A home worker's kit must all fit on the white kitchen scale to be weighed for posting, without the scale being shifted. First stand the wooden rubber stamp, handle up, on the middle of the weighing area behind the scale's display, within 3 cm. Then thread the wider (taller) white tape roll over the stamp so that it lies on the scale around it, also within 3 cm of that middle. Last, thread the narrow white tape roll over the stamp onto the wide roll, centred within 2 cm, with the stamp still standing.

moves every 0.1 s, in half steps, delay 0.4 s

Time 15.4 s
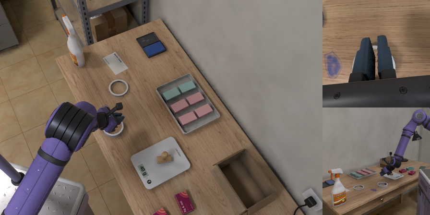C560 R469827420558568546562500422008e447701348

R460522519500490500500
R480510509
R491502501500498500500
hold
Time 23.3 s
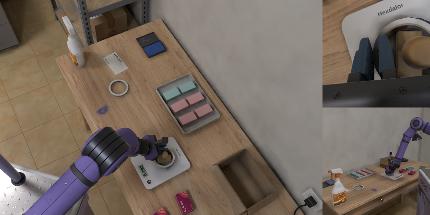C560 R517842391570567523531500405016e470715337

hold
hold
hold
hold
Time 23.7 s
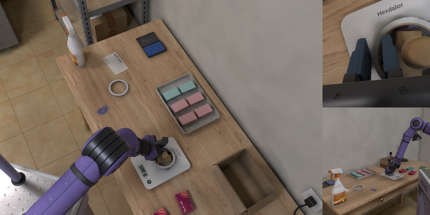C560 R517842391570567523531500405019e470715337

hold
R499476498
R495458503500498500500
R481450523500492500500
R463454547500484500500
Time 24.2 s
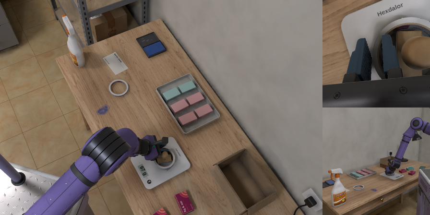C560 R517842391570567523531500405019e470715337

R448472570500478500500
R437490583500472500500
R431498589500470500500
R430498590500470500504
